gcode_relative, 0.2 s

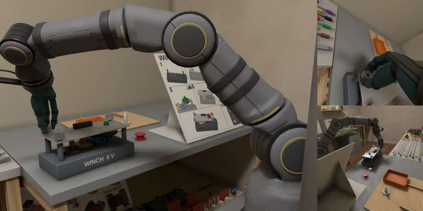R 505 272 104, 0 1 -100, 73 -68 -1, 21, tips 12 24 105, 20 54 105, 6 60 105. Base. Camera -160 508 290, 73 -65 -20, -67 -75 -1

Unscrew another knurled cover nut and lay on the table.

G91 G1 X-0.3 Y0.5 Z-0.3 A0.0 B0.0 C0.0 S19.8
M100 (thumb) 0.4 3.2 -0.7
M100 (index) 0.1 3.7 0.1
